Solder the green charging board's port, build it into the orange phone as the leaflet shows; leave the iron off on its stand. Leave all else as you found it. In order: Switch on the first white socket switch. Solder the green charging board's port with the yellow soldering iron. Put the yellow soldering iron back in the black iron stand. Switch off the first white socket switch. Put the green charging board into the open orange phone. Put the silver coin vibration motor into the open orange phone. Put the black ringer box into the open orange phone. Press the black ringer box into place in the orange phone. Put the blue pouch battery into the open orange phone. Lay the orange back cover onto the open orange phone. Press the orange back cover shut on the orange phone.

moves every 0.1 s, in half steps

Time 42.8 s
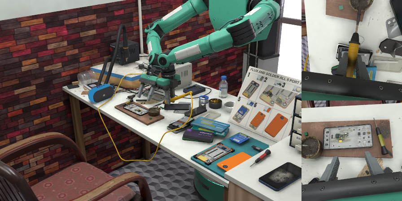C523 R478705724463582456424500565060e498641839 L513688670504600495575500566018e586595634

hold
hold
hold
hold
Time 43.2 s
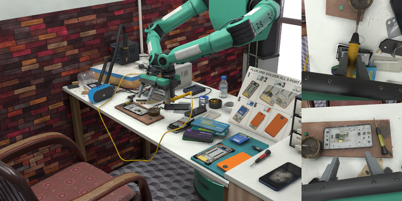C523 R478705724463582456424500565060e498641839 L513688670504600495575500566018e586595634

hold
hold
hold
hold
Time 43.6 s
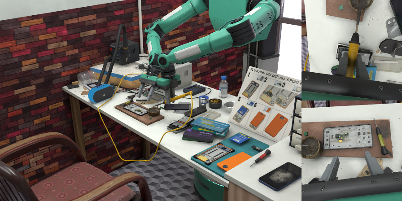C523 R478705724463582456424500565060e498641839 L513688670504600495575500566018e586595634

hold
hold
hold
hold
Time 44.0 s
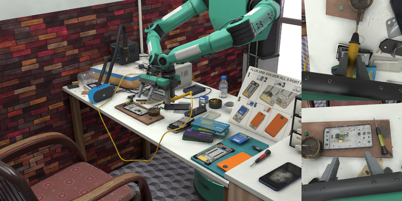C523 R478705724463582456424500565060e498641839 L513688670504600495575500566018e586595634

hold
hold
hold
hold
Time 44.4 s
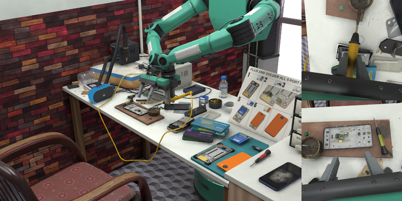C523 R478705724463582456424500565060e498641839 L513688670504600495575500566018e586595634

hold
hold
hold
hold
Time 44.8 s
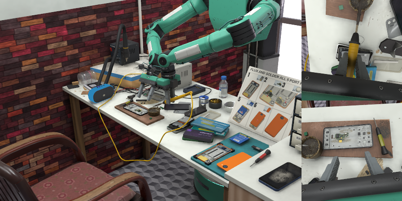C523 R478705724463582456424500565060e498641839 L513688670504600495575500566018e586595634

hold
hold
hold
hold
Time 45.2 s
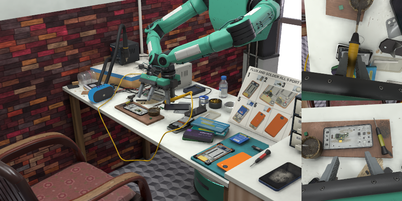C523 R478705724463582456424500565060e498641839 L513688670504600495575500566018e586595634

hold
hold
hold
hold
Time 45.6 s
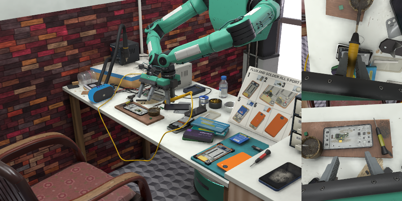C523 R478705724463582456424500565060e498641839 L513688670504600495575500566018e586595634

hold
hold
hold
hold
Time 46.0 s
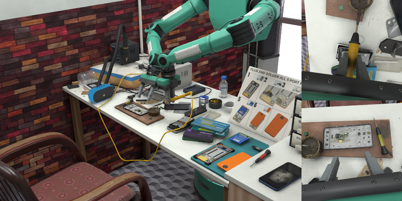C523 R478705724463582456424500565060e498641839 L513688670504600495575500566018e586595634

hold
hold
hold
hold
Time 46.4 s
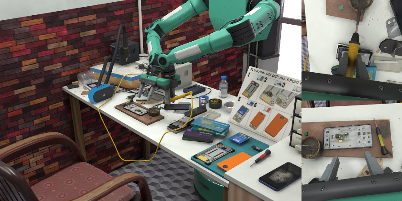C523 R478705724463582456424500565060e498641839 L513688670504600495575500566018e586595634

hold
hold
hold
hold
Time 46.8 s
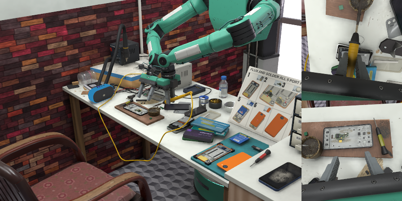C523 R478705724463582456424500565060e498641839 L513688670504600495575500566018e586595634

hold
hold
hold
hold
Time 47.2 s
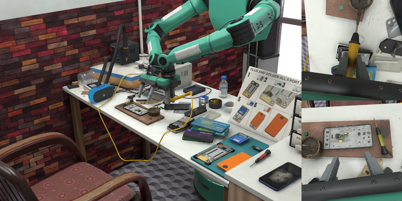C523 R478705724463582456424500565060e498641839 L513688670504600495575500566018e586595634

hold
hold
hold
hold
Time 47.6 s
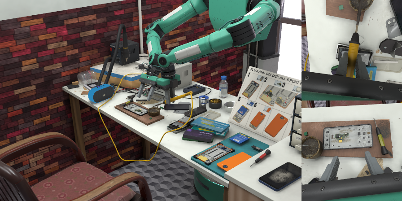C523 R478705724463582456424500565060e498641839 L513688670504600495575500566018e586595634

hold
hold
hold
hold
